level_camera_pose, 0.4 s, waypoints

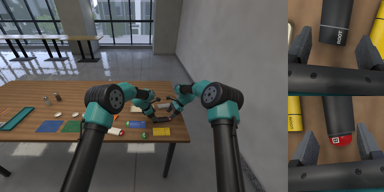R 195 654 665, -59 79 -14, -13 8 99, 64. L 75 656 650, 56 83 7, 13 0 -99, 74. Camera 716, 0 59 81, 100 0 0
R549664416441579486487508599064 L519664413556583507513500401074

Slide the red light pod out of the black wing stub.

R547674416441579486487508599064 L522674413
